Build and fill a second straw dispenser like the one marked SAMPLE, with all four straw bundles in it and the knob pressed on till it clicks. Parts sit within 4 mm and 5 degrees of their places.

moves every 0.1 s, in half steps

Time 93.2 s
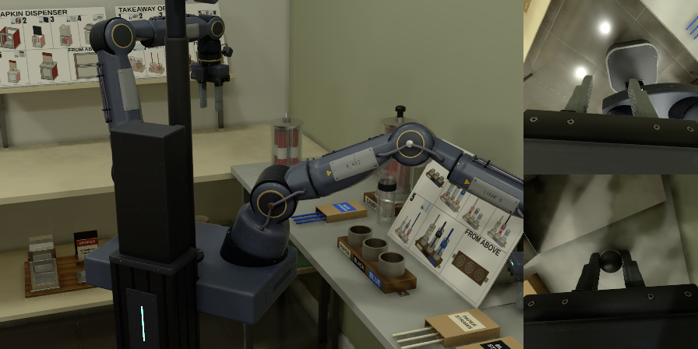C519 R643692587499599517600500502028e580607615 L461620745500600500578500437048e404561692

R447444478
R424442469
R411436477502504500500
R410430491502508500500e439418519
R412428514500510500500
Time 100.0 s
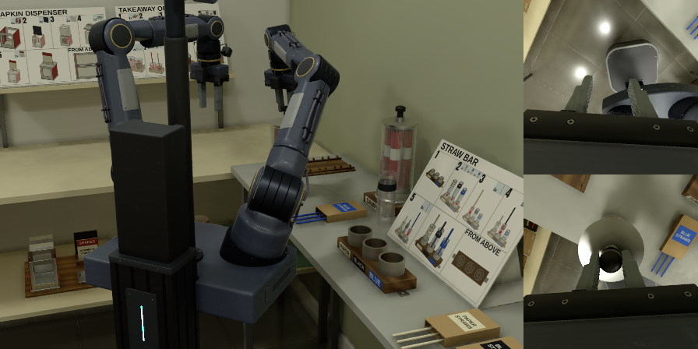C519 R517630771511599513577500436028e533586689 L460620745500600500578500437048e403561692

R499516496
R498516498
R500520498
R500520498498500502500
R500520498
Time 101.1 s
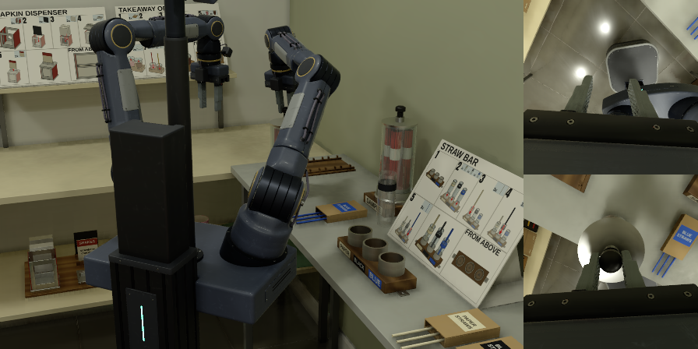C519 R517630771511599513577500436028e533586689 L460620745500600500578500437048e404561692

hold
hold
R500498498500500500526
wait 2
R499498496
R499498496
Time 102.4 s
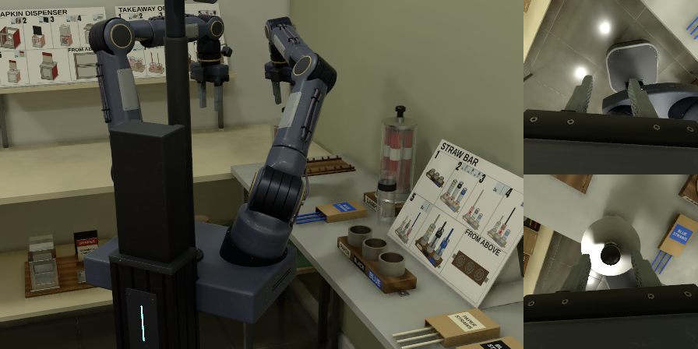C519 R517622770511599514577500436054e531585689 L460620745500600500578500437048e403561692

R493426450513488505500
R493448417507496503500e537456424
R493474399496506501500
R493490407490508498500
R496496424491506496500
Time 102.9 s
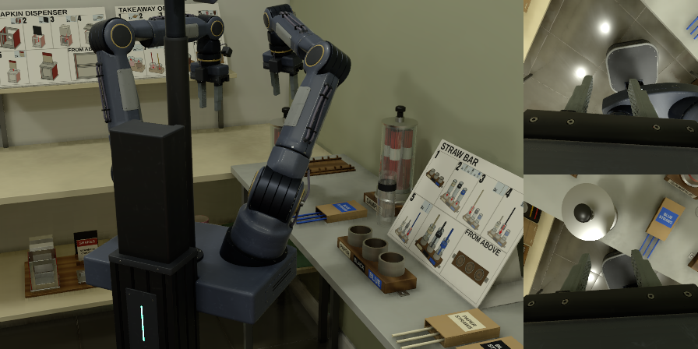C519 R515612749510598515577502436054e537575671 L460620745500600500578500437048e403561692

R496498455
hold
hold
hold
hold
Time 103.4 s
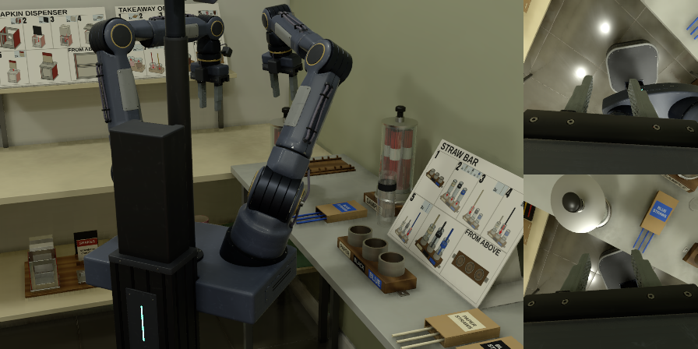C519 R515612746511599513577500436054e537573667 L460620745500600500578500437048e404561692

hold
hold
hold
hold
hold
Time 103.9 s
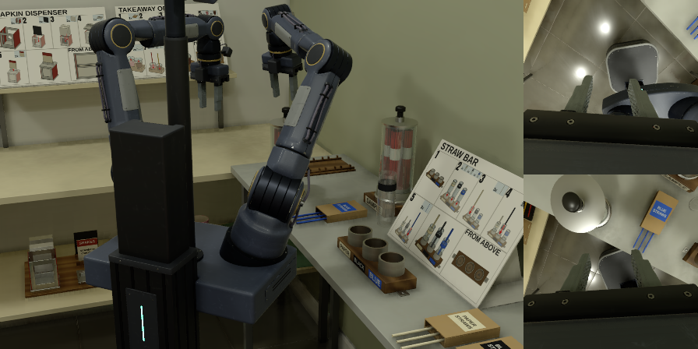C519 R515612746511599513577500436054e537573667 L460620745500600500578500437048e403561692

done
